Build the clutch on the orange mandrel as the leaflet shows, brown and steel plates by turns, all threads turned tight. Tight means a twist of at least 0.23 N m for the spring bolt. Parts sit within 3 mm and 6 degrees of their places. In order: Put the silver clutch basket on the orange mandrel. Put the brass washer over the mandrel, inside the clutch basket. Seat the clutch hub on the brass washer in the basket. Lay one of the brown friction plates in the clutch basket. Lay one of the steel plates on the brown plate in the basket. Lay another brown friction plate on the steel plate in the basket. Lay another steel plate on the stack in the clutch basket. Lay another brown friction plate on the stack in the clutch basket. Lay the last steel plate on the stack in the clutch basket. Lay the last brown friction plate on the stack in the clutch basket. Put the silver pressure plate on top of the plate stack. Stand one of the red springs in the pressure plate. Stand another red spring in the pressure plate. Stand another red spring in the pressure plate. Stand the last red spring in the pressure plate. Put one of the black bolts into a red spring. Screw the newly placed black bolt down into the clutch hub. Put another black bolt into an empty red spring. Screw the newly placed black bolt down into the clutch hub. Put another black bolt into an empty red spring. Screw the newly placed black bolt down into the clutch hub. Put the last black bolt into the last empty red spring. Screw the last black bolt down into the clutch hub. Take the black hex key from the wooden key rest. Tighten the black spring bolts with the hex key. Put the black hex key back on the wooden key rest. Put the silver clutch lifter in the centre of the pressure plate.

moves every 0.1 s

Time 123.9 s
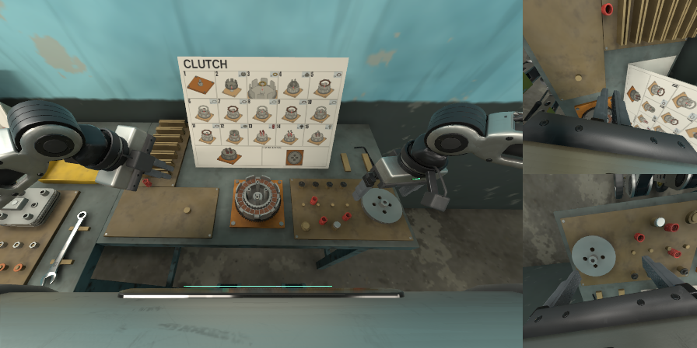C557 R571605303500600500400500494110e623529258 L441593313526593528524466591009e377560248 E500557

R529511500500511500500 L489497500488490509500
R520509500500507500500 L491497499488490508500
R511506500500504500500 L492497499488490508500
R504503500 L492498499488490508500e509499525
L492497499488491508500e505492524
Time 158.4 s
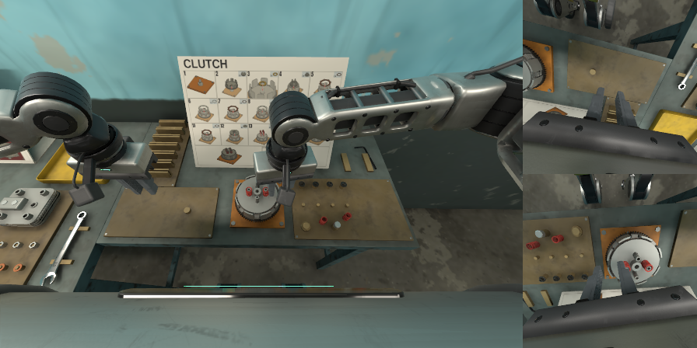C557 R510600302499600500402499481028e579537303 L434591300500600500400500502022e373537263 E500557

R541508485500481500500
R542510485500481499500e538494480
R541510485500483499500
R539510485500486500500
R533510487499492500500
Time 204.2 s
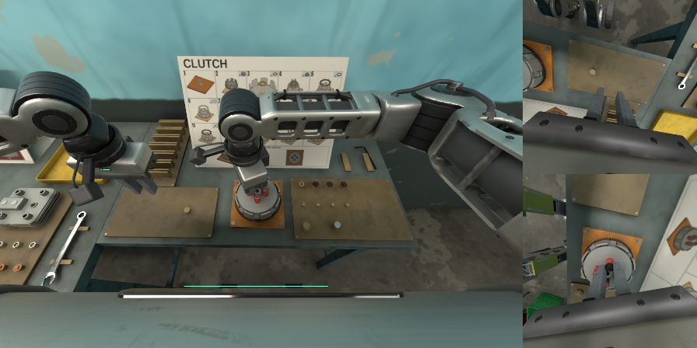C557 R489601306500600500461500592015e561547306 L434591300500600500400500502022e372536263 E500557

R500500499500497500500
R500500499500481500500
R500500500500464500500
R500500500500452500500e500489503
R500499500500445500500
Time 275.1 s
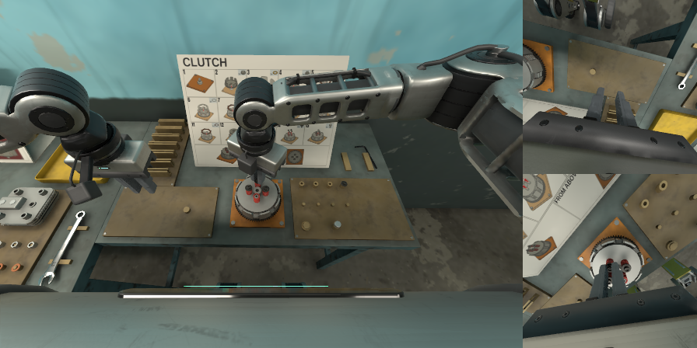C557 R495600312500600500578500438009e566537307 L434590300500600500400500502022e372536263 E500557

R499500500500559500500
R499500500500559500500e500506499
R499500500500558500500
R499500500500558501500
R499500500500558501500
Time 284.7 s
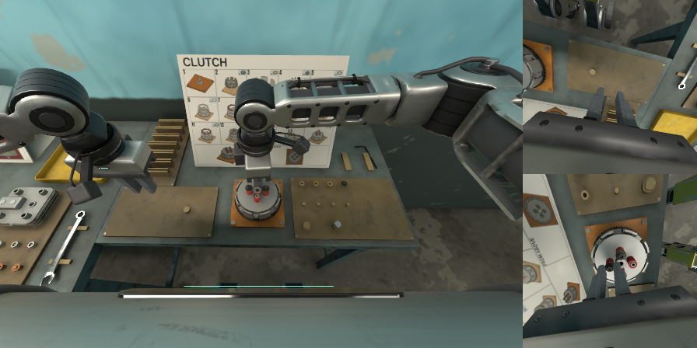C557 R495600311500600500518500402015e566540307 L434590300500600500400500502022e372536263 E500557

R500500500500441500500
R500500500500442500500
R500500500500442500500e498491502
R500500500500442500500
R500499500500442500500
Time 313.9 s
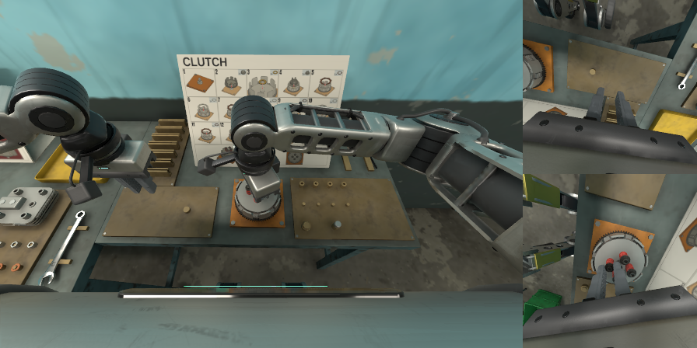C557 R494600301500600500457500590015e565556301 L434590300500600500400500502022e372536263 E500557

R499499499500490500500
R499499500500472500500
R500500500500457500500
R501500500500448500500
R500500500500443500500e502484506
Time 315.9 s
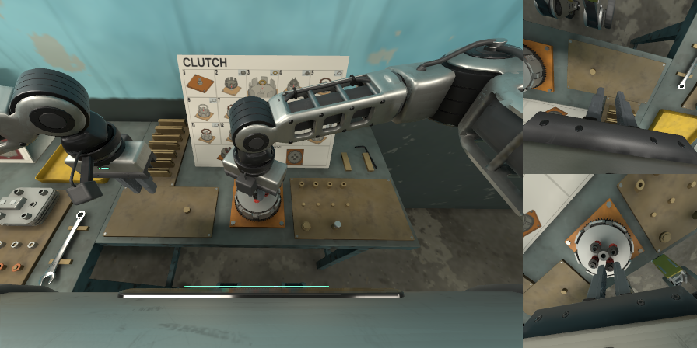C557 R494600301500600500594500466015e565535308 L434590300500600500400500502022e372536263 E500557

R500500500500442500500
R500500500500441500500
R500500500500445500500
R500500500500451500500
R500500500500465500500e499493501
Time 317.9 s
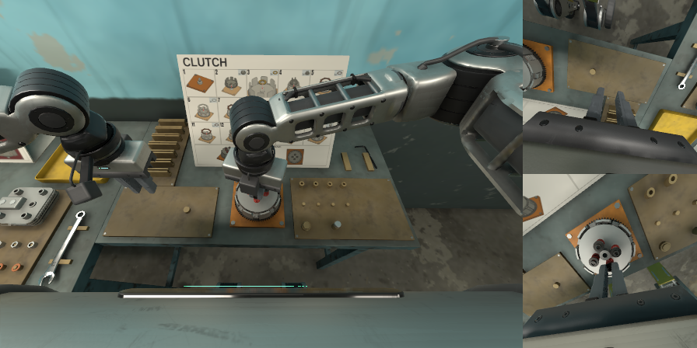C557 R494600301500600500592500460009e565535308 L434590300500600500400500502022e372536263 E500557

R500500500500559500500
R500500500500559500500
R499500500500558500500
R499500500500558500500e500507499
R500500500500558500500
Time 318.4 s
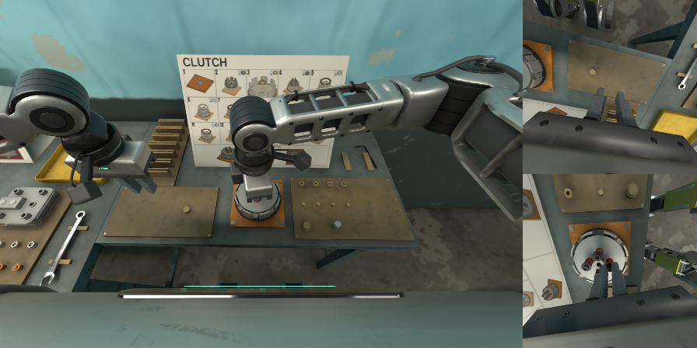C557 R494600301500600500505500400009e565539307 L434590300500600500400500502022e372536263 E500557

R500500500500558500500
R500500500500559500500
R499500500500559500500
R499500500500558500500e500510497
R500500500501558500500
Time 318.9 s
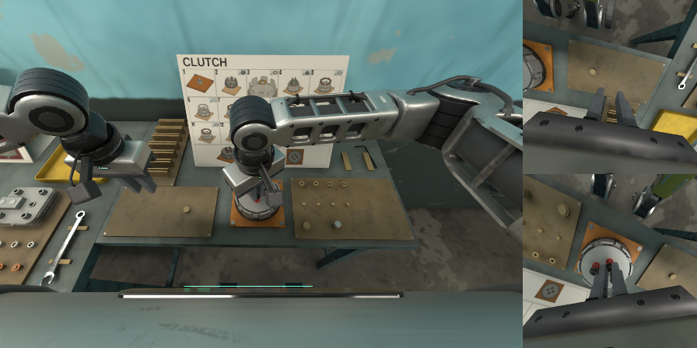C557 R494600301500600500413500451009e566545305 L434590300500600500400500502022e372536263 E500557

R500500500501558500500
R500500500500558500500e500510497
R500500500500559501500
R500500500500559500500
R500500500500557500500
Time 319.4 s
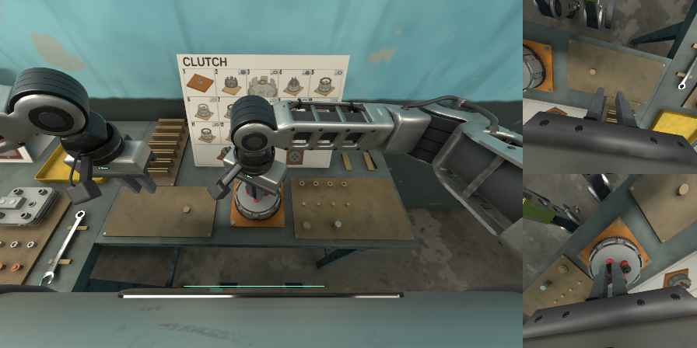C557 R494600301500600500418500557009e566552303 L434590300500600500400500502022e372536263 E500557

R500500500500552500500
R500500500500544500510e499508496
R500500500500526500506
hold
hold
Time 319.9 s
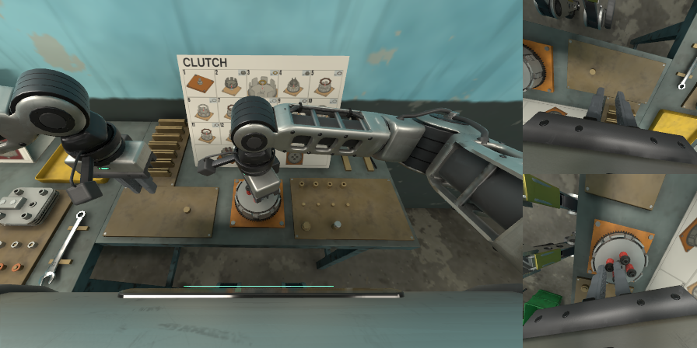C557 R494600301500600500457500590015e565556301 L434590300500600500400500502022e372536263 E500557

R500500500500497500500
R500500500500481500500
R500500500500464500500
R500500500500452500500
R500501500500445500500
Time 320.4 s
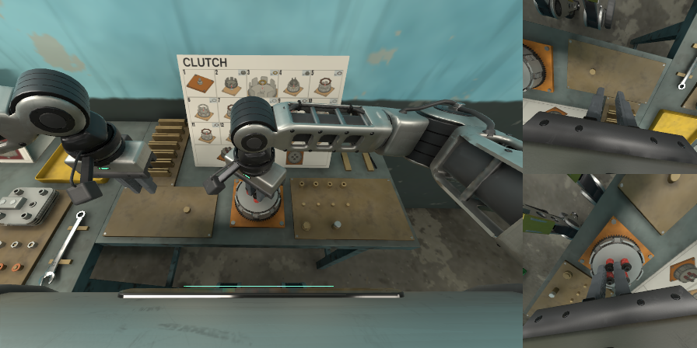C557 R494600301500600500414500552015e566553303 L434590300500600500400500502022e372536263 E500557

R500500500500442500500e501485506
R500500500500441500500
R500500500500441500500
R500500500500442500500
R500499500500442500500
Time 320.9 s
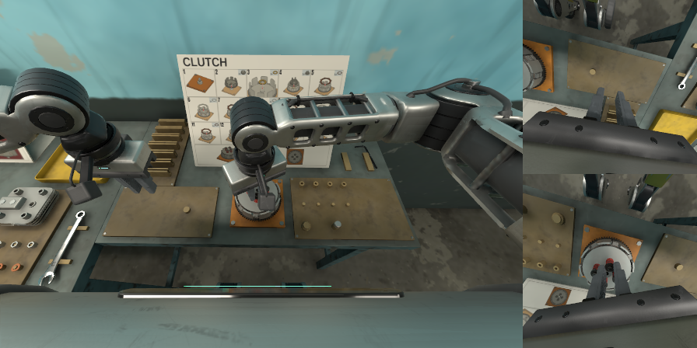C557 R494600301500600500416500446015e566546305 L434590300500600500400500502022e372536263 E500557

R500500499499442500500e499486504
R500500500500442500500
R500500500500441500500
R500500500500441500500
R500500500500442500500
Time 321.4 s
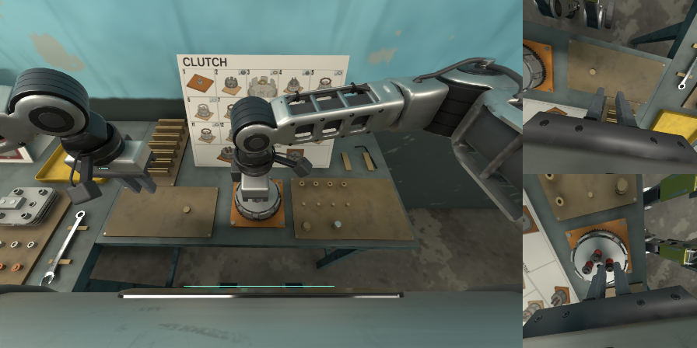C557 R494600301500600500511500401015e566540307 L434590300500600500400500502022e372536263 E500557

R499500500500442500500
R500500500500442500500
R500500500500442500500e498489502
R500500500500442500500
R500499500500441500500
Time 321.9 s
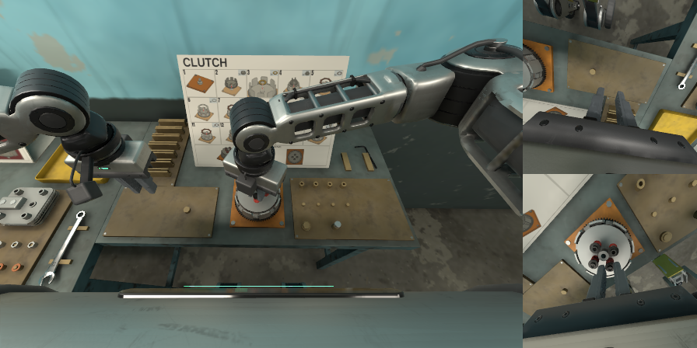C557 R494601301500600500594500465015e565535308 L434590300500600500400500502022e372536263 E500557

R500500500500441500500
R500500500500442500500
R500500500500443500500
R500500500500448500500e497492501
R500500500500456500500
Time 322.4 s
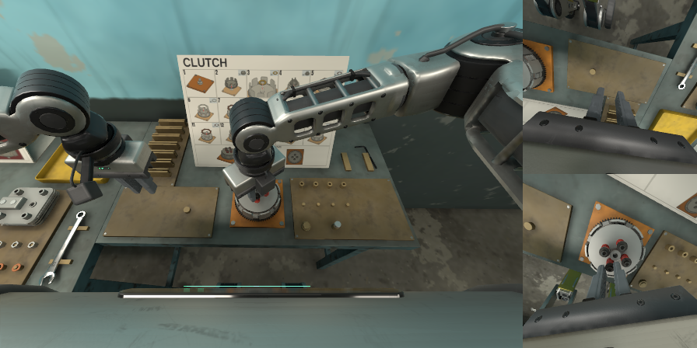C557 R494601301500600500577500564015e564532308 L434590300500600500400500502022e372536263 E500557

R500500500500474500500
hold
hold
hold
R500500500500500500485
hold
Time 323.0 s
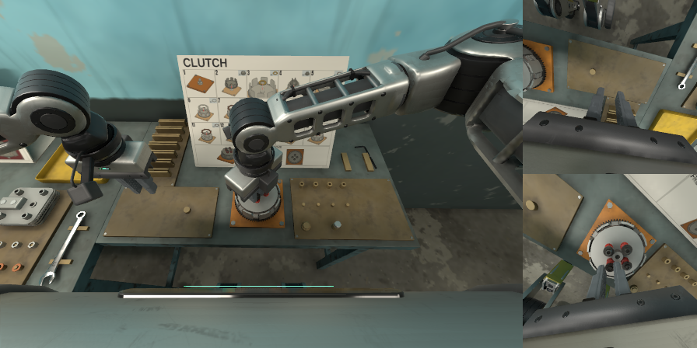C557 R494601301500600500567500574008e564531308 L434590300500600500400500502022e372536263 E500557

hold
hold
R500500500500510500500
R500500500500528500500
R500500500500543500500
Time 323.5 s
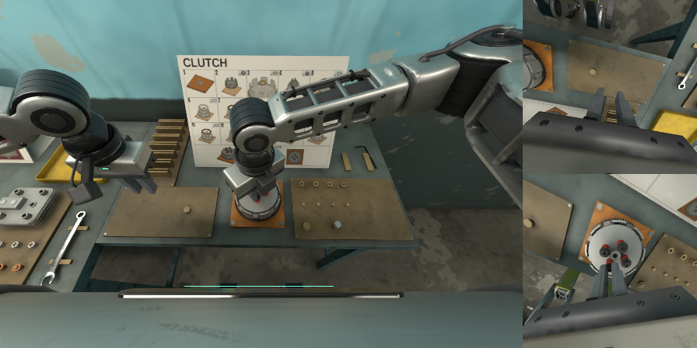C557 R494601301500600500585500553009e564532308 L434590300500600500400500502022e372536263 E500557

R500500500500552500500e502503500
R500500500500557500500
R500500500500558500500
R500500500500558500500
R500500500500559500500
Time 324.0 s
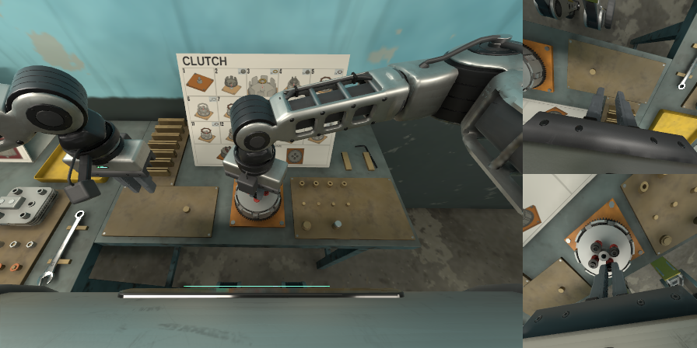C557 R494600301500600500587500450009e565534308 L434589300500600500400500502022e372536263 E500557

R500500500500559500500
R500499500500558500500
R500499500500558500500
R499499500500558500500e499507498
R499499500500558500500
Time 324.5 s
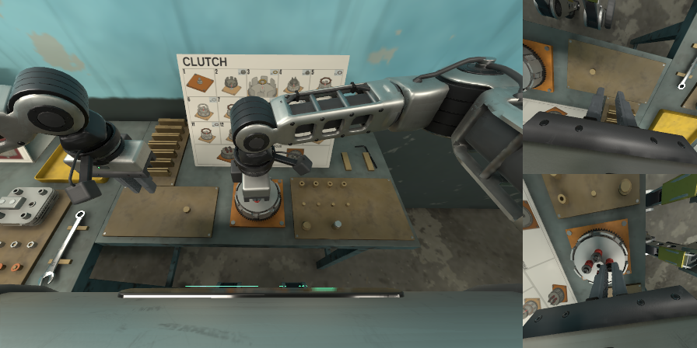C557 R494601301500600500494500400009e566540307 L434590300500600500400500502022e372536263 E500557

R500499500500559500500
R500499500500559500500e500508498
R500499500500558500500
R500499500500558500500
R500499500500558500500
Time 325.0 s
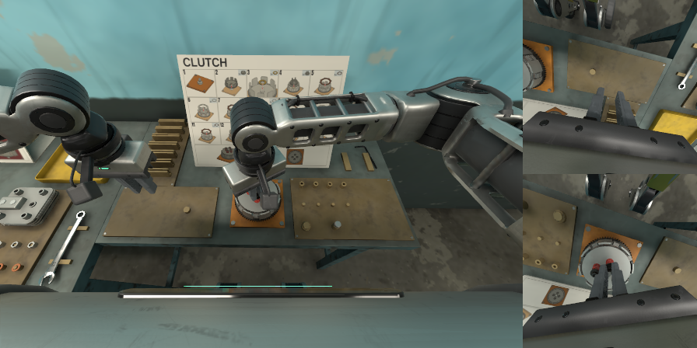C557 R494601301500600500408500461009e566546305 L434590300500600500400500502022e372536263 E500557

R500499500500558500500
R500499500500559500500e500510497
R499499500500559500500
R500499500501558500500
R500499499501555500500
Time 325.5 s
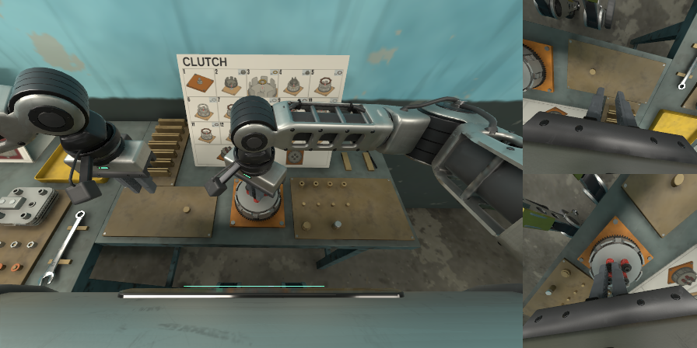C557 R494600301500600500424500564009e566552303 L434590300500600500400500502022e372536263 E500557

R500500499500550500500e499509496
R500500500500536500500
R500500500500516500500
R500500500500504500500
hold
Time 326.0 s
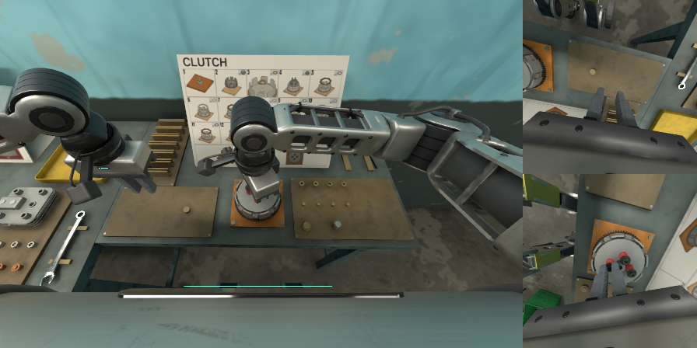C557 R494600301500600500457500590009e565555302 L434590300500600500400500502022e372536263 E500557

hold
R500500500500500500511
hold
hold
hold
R500497500
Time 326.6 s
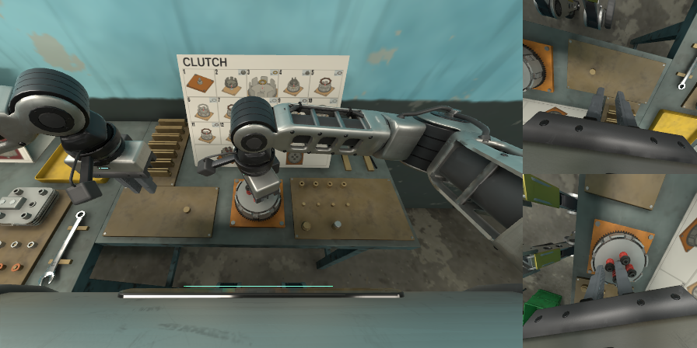C557 R494600301500600500457500590020e565555302 L434590300500600500400500502022e372536263 E500557

R501493500
R507491504500492500496
R516490510500479500500
R526492516500468500500
R535497521500461500500
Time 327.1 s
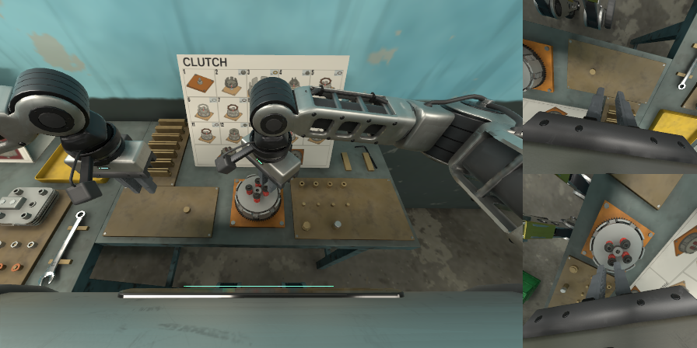C557 R503596306500600500428500569016e572551302 L434590300500600500400500502022e372536263 E500557

R540502525500458500500
R542505526499457500500
R542507526500457500500
R542508525500457500500
R542508525500456500500
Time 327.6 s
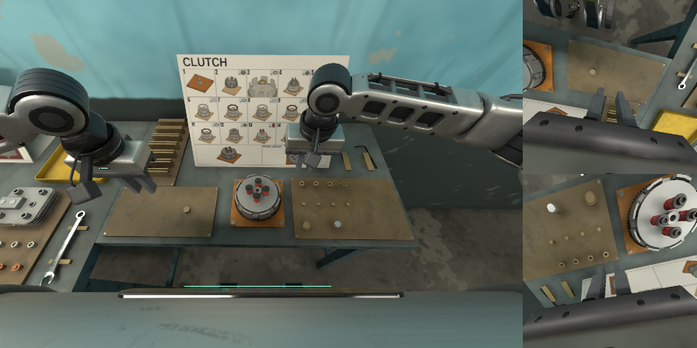C557 R526599320500600500400500495016e592545295 L434590300500600500400500502022e372536263 E500557

R542507526500456500500e525487486
R542508526500457500500
R541508526500457500500
R542508526501456500500
R542507526501456501500
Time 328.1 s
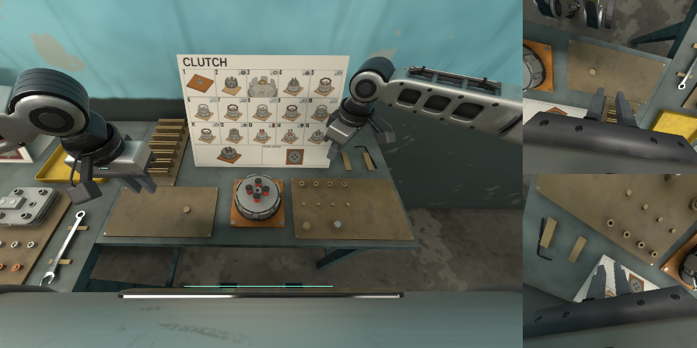C557 R549603334499600500436499423016e603540288 L434590300500600500400500502022e372536263 E500557

R540508527501456500500
R539509529501456500500
R538510530501459500500
R536511531501463500500e494498507
R531510529501473500500
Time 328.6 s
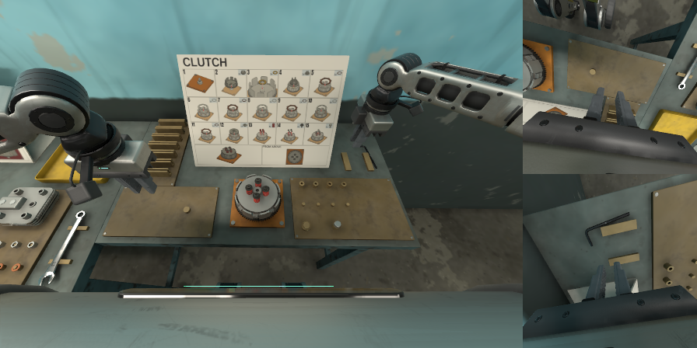C557 R570609351498600500505500400016e603539287 L434590300500600500400500502022e372536263 E500557

R526508524501488500500
R518506516
R510504509
R504502504
hold
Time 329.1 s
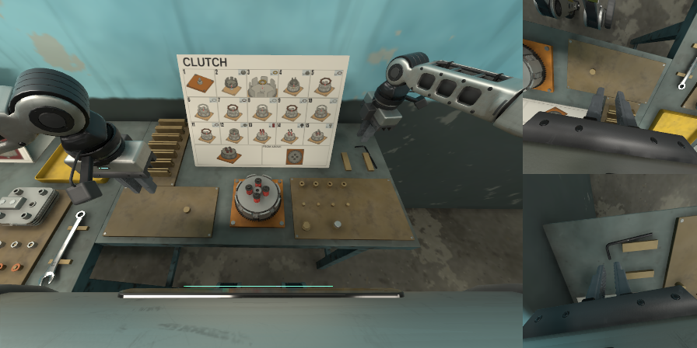C557 R578611357498600500510500401016e600540290 L434590300500600500400500502022e372536263 E500557

hold
hold
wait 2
R500503500
R500508500500499499500
R500514500
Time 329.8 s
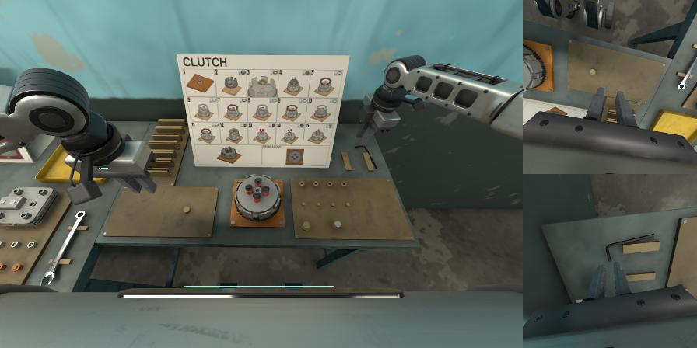C557 R578614357499600500511500401016e600541290 L434590300500600500400500502022e372536263 E500557

R500518500
R500519500
R500518500
R500512500
R499507500
